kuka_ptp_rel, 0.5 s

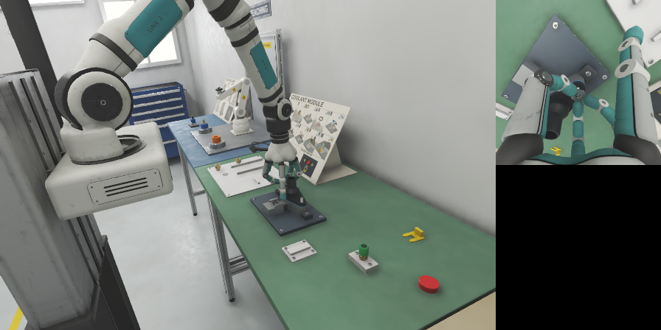R joints -20 45 110 0 25 28, 518 168 61, 0 0 -100, 99 -13 0, 18, tips 0 -17 132, 98 -32 142, 10 14 133, -10 13 132, -97 -32 142. Torso joints 831. Base. Camera 161 -628 515, 27 88 -40, 94 -33 -11

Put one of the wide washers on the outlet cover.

PTP_REL {A1 -0.04, A2 1.51, A3 -0.61, A4 -0.01, A5 -0.90, A6 0.06}
GRIP(2.3)
